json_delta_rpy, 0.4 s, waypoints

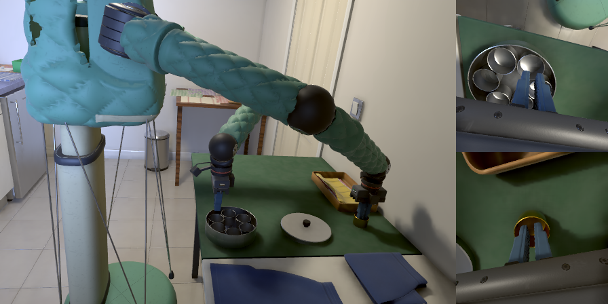R 915 -292 36, 0 0 -100, 100 0 0, 10. L 373 -308 88, 0 1 -100, 0 100 1, 10. Base. Camera 226 -1238 646, 16 92 -36, 99 -14 9

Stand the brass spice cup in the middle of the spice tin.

{"right": {"position": {"x": 0.3, "y": 0.1, "z": -4.2}, "rotation": {"roll": 0.1, "pitch": 0.0, "yaw": 0.0}, "grip": 0.14}, "left": {"position": {"x": -0.2, "y": 0.0, "z": 0.0}, "rotation": {"roll": -0.1, "pitch": -0.1, "yaw": 0.0}}}
